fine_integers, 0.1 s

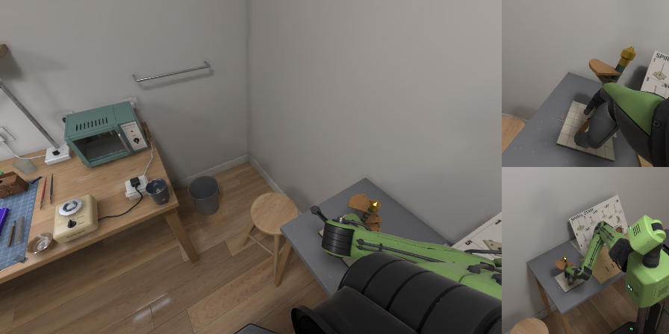R 266 -444 100, 28 -12 -95, -9 -99 10, 25, tips 15 19 124, 15 75 125, 7 43 74, -10 41 66. Base. Head -29 46. Camera 121 -39 723, 61 -33 -72, -48 -88 0
26602,-44396,10025,29975,-1073,4294,2540,1523,1860,12405,1538,7472,12490,655,4328,7423,-1010,4068,6553,0,0,0,-4986,8005

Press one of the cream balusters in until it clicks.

26652,-44326,9033,29986,-1073,4309,2542,1535,1854,12406,1542,7479,12488,653,4324,7429,-1009,4068,6564,0,0,2,-4982,8008
